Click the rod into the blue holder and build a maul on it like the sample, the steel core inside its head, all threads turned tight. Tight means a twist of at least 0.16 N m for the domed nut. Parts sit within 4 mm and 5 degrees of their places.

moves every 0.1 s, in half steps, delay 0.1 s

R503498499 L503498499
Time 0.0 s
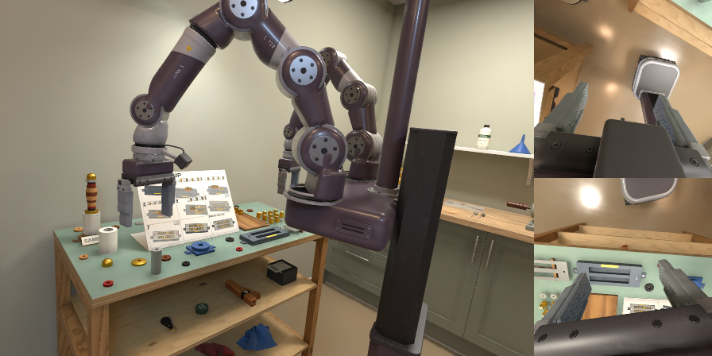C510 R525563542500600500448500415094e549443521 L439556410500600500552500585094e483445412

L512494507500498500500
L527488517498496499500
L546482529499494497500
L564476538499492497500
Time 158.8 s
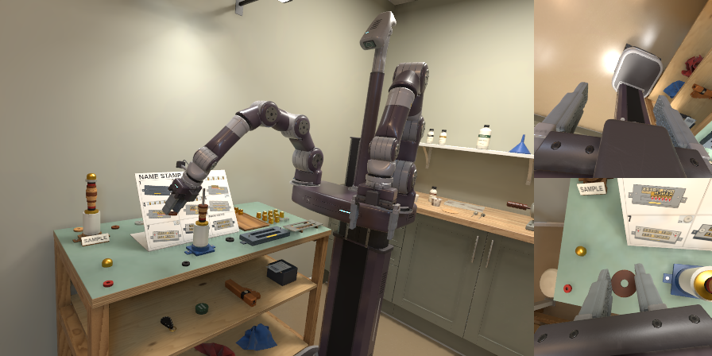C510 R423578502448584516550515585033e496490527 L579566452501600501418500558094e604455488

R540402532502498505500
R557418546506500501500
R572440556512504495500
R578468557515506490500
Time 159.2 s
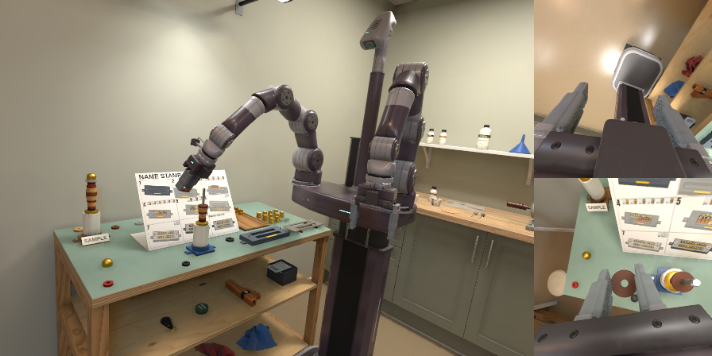C510 R433559509445582517548515586033e508474535 L579566453500600501418500558094e604455488

R576490554515506485500
R563504544513504484500
R544508532509504487500
R525506518
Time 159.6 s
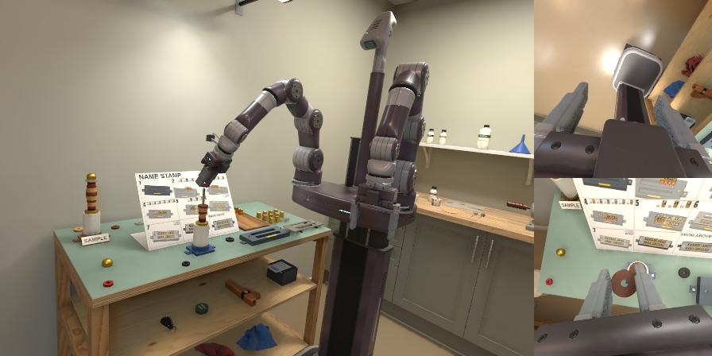C510 R447558519453584526552503586033e516467540 L579566453500600501418500558094e603455488

R510500507
hold
hold
R491500513
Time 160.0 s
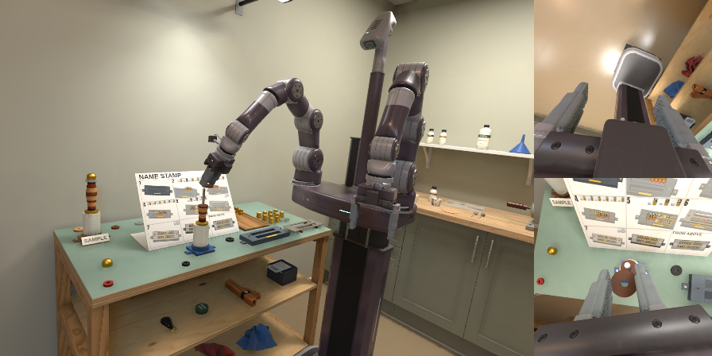C510 R449558521455585527552500585033e517467541 L579566452500600501418500558094e604455488

R481500524
R480502526
R485502519
R492502511
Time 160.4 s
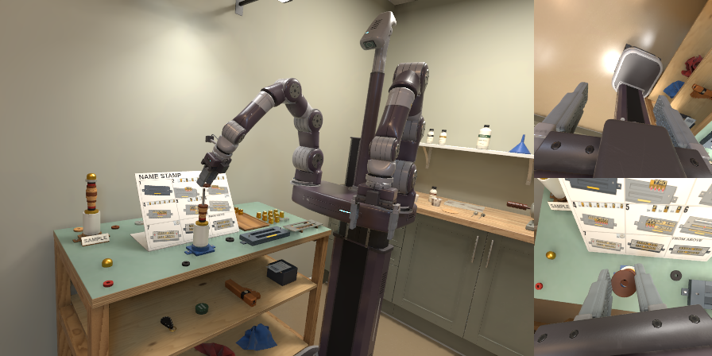C510 R445559525455585527552500585033e515467542 L579566453500600501418500558094e604455488

R497504505
R501506503
R502510501
R502510501
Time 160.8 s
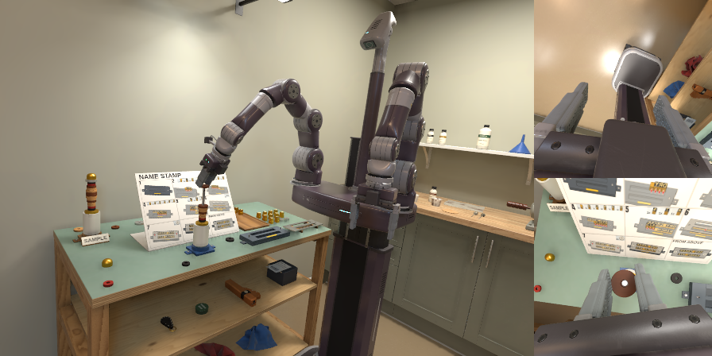C510 R444560526455585527552500585033e514467542 L579566452500600501418500558094e604455488

R502510501
hold
hold
hold
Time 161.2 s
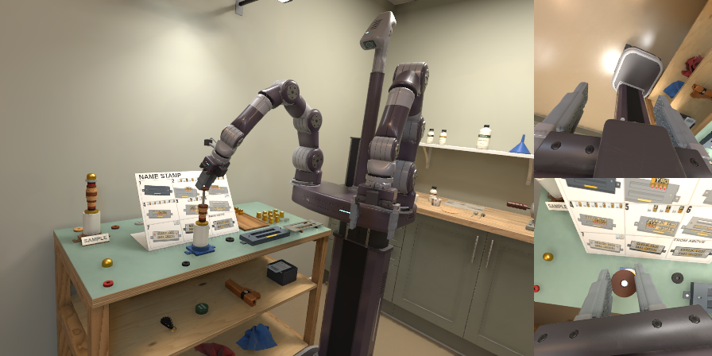C510 R444562526455585527552500585033e513468542 L579566452500600501418500558094e604455488

R502520501
R501542503
R501554503
R502554501
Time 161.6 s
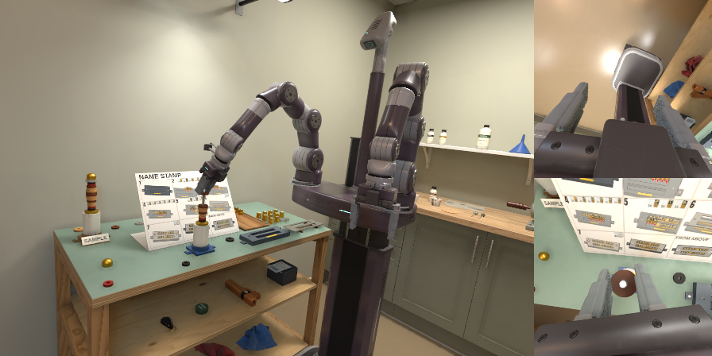C510 R444568526455585528553500585033e511471540 L579566453500600501418500558094e604455488

R502544501
R502528501500500500518
R502512501
hold
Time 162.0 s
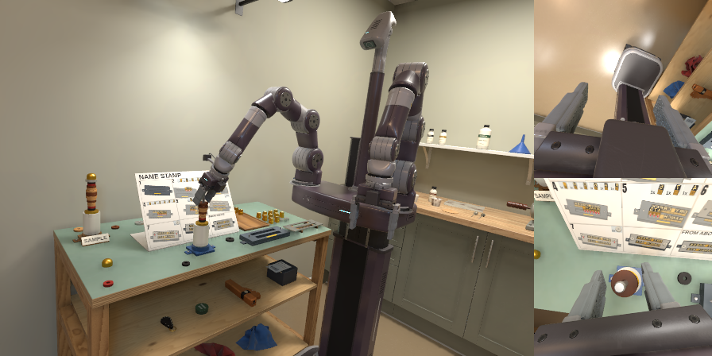C510 R444577526455585528553500585051e508476538 L579566452500600501418500558094e604455488

hold
R504496500
R514480496
R522458489
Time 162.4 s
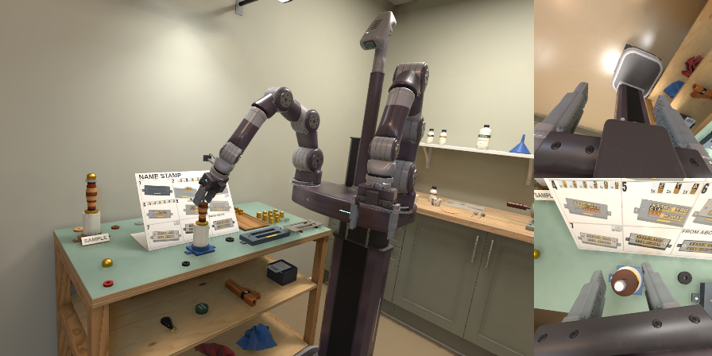C510 R445576525455585528553500585051e508476537 L579566452500600501418500558094e604455488

R532438483
R538428484499500502504
R523418503495508504500
R504418531491516504500
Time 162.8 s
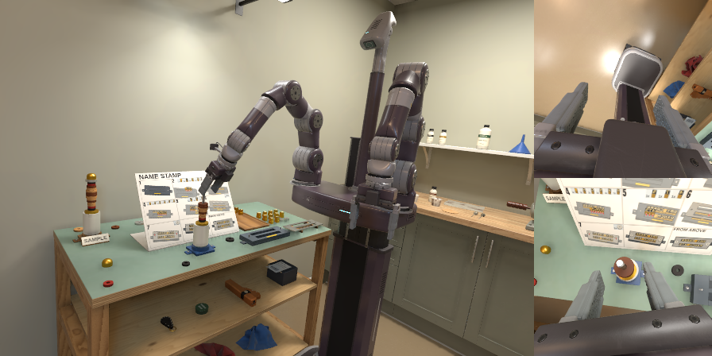C510 R451563522454585527553502585055e515469540 L579566452500600501418500558094e604455488

R491436563489524503500
R489460589488528501500
R492496600493532496500
R496526602496532491500
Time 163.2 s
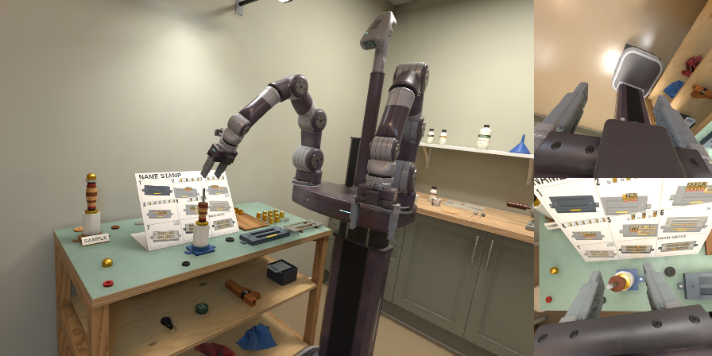C510 R449552536457586528567509574055e521462549 L579566453500600501418500558094e603455488

R497548596499532488500
R496558593505532487500
R492554584508530489500
R489542573508528493500
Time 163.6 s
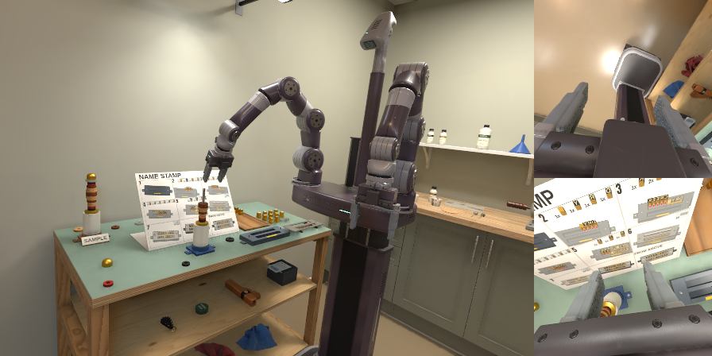C510 R448562556473589536582502557055e514464553 L579566453500600501418500558094e604455488

R489526555506524497500
R489512537504518500500
R493504521
hold
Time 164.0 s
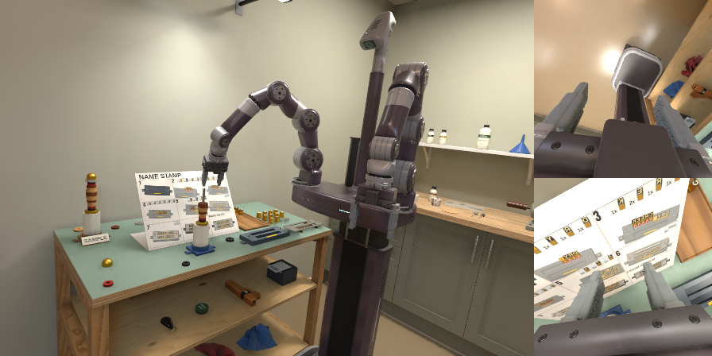C510 R445568566481588543590499544055e506469555 L579566453500600501418500558094e604455488

R502498501502500501500
hold
hold
R502498501
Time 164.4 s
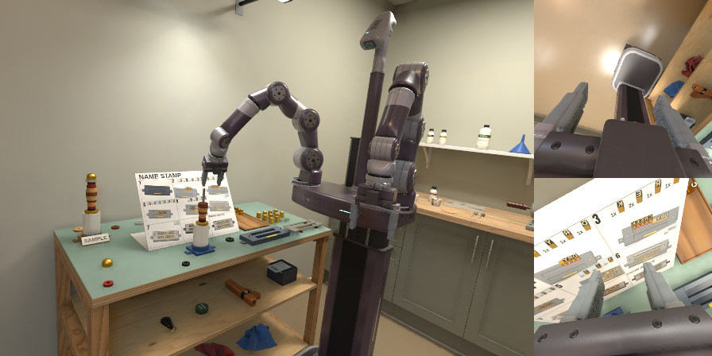C510 R445568567481588543590498543055e505469555 L579566453500600501418500558094e604455488

B503500500
B509500500
B516500500
B522500500
B528500500
